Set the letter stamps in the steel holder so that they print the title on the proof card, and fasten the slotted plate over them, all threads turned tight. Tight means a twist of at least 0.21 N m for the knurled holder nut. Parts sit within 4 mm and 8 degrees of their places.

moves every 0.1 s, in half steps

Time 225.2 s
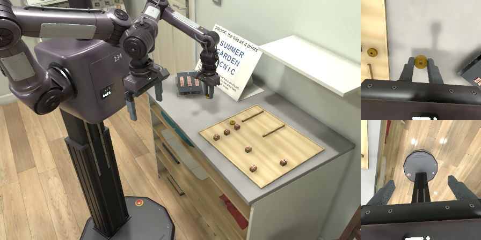C538 R468646453500600500440500420110e399558415 L528726584500600500443500582027e470621613

L438508620500460500500e413486505
L439510618500462500500e423488500
L437512617501462498500
L440512609501464498500
L451510590500470500500
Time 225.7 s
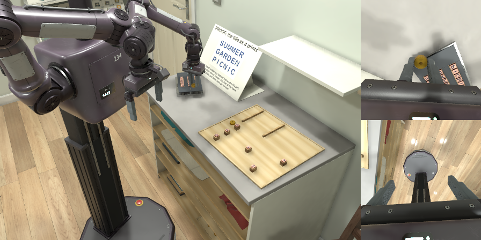C538 R468646453500600500440500420110e399558415 L510729619501600500415501553027e449618613

L464510565502478501500
L479506539502488501500
L491502518500494500500
hold
hold
hold
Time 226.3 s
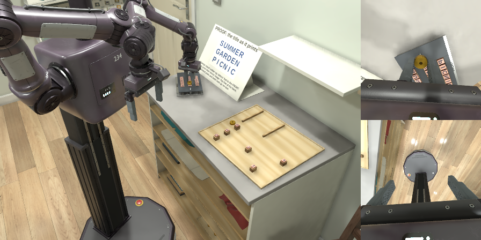C538 R468646453500600500440500420110e399558415 L506731627500600500411500545027e447619613

hold
hold
hold
L499500497
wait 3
L500504500
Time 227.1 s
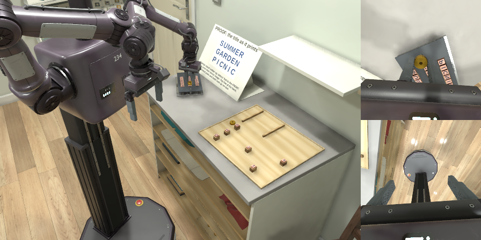C538 R468646453500600500440500420110e399558415 L507731626500600500411500545027e447619613

L499512502
L499518502
L498520499501500498500
L498520499
L497518501
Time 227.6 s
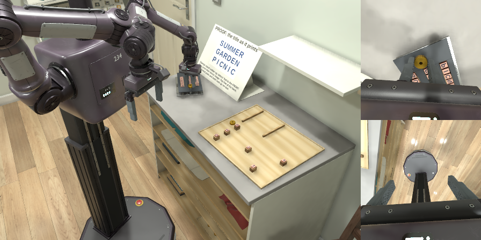C538 R468646453500600500440500420110e399558415 L507736627501600500411500545027e449621613

L497512501
L498508499
L498506499
L498504499
L500502500
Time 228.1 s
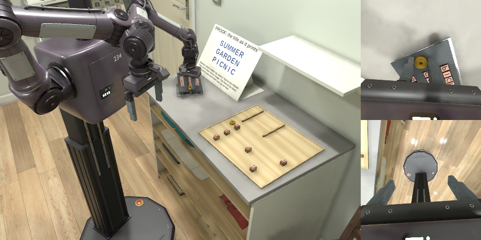C538 R468646453500600500440500420110e399558415 L507739627500600500411500545027e450623614

hold
hold
hold
L500502500500530500500e502498501
L500502500500562500500
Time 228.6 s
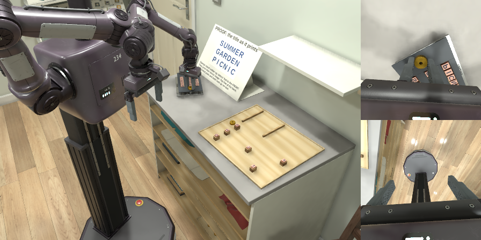C538 R468646453500600500440500420110e399558415 L507739627500600500419500559026e450623614

L500502500500586500500
L500502500500604500500
L501502498500612500500
L499502497501614498500
L498502499501616498500
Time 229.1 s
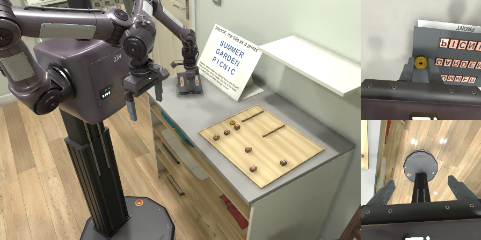C538 R468646453500600500440500420110e399558415 L507739627501600500495500600026e459613613

L498502499502616501500e538470494
L498500499502614501500
L498500499500614500500
L498500499501614498500
L498500499501614498500
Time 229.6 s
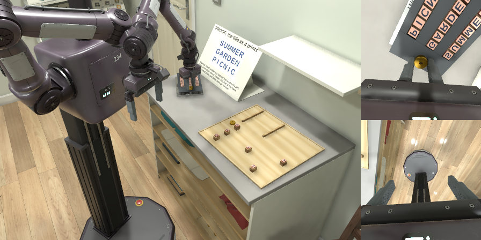C538 R468646453500600500440500420110e399558415 L507739626500600500592500539026e470605611

L498500499500612500500e538486489
L498500499502612501500
L498500499501612498500
L497500501500612500500
L497500501500614500500e532494488
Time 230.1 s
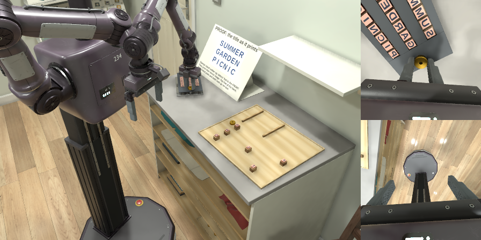C538 R468646453500600500440500420110e399558415 L507739626500600500577500437026e481600607

L497500501500614500500
L499500502500612500500
L499500502500612500500
L500500500501612498500
L500500500501612498500e524500489
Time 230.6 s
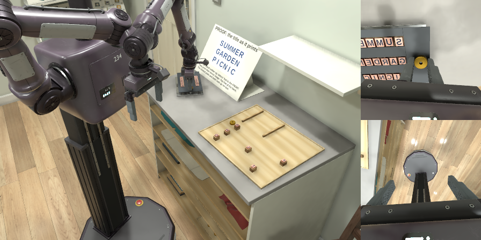C538 R468646453500600500440500420110e399558415 L507739627500600500490500400026e490599603

L500500500500612500500
L500500500500614500500
L500500500501614498500
L500500500501612498500
L500500500500612500500e518504490
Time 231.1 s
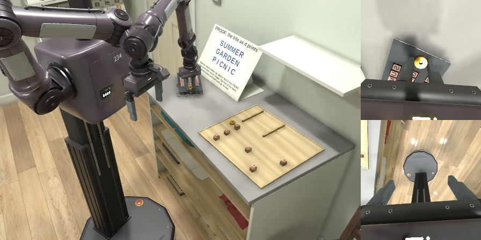C538 R468646453500600500440500420110e399558415 L507739627500600500404500473026e497599599

L500500500500610500500
L500500500501594498500
L500500500501570498500
L500500500500538500500
L500500500500512500500
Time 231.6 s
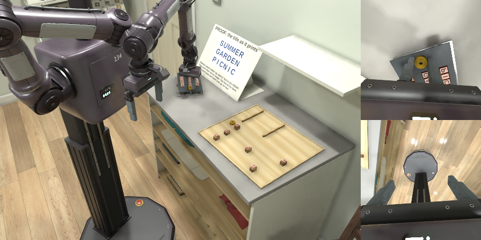C538 R468646453500600500440500420110e399558415 L507739627500600500407500537026e500600597

L500500500501502498500
hold
hold
L500500500500498500510
L500500500500498500507
hold
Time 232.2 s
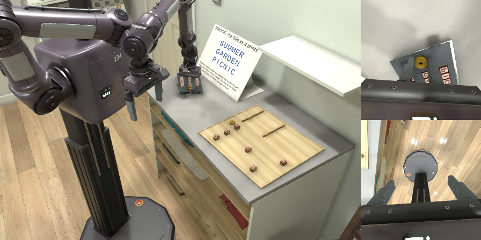C538 R468646453500600500440500420110e399558415 L507739627500600500408500538026e501600597

hold
hold
hold
L496496499500494500500
L496496499500472500500
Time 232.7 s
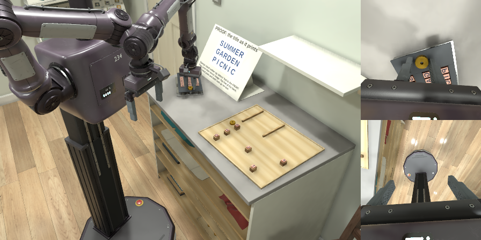C538 R468646453500600500440500420110e399558415 L507739627500600500406500533033e500600597

L496496499501442498500
L497496498501416498500e481496511
L497498498500398500500
L496498499498390499500
L497498501498388499500
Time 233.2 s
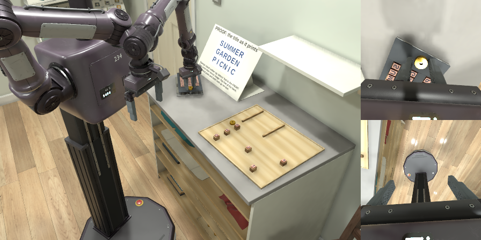C538 R468646453500600500440500420110e399558415 L507739627500600500415500447033e496598599

L497498501500388500500e473502516
L498498499500388500500
L498498499500388500500
L497498501500388500500
L497498501500388500500e470506516
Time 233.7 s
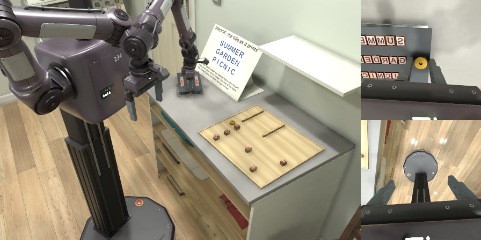C538 R468646453500600500440500420110e399558415 L507739627500600500508500400033e489599603

L498498499500388500500
L498498499501388498500
L497500501500388500500
L497500501500388500500e466514516
L497498501500388500500
